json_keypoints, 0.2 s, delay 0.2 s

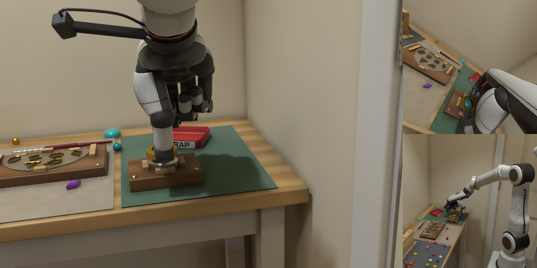R 509 -253 41, 1 0 -100, 100 -1 1, 20, tips 24 37 155, 25 95 156, 9 62 98, -14 57 87, -30 57 79. Camera -144 -270 289, 94 -5 -33, -8 -100 -6
{"arm": {"points": [507.2, -252.9, 160.6, 488.3, -252.7, 40.4, 528.7, -253.0, 40.8], "thumb": [24.1, 36.9, 154.7], "index": [24.6, 95.1, 156.1], "middle": [9.0, 62.2, 97.6], "ring": [-13.6, 57.4, 87.1], "little": [-30.3, 57.1, 78.7]}}

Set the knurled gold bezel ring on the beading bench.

{"arm": {"points": [507.2, -253.1, 176.3, 495.5, -253.1, 56.2, 521.3, -253.2, 56.5], "thumb": [24.6, 41.0, 153.3], "index": [25.1, 91.8, 154.8], "middle": [9.0, 62.3, 91.2], "ring": [-14.2, 58.5, 80.8], "little": [-30.0, 58.6, 73.8]}}
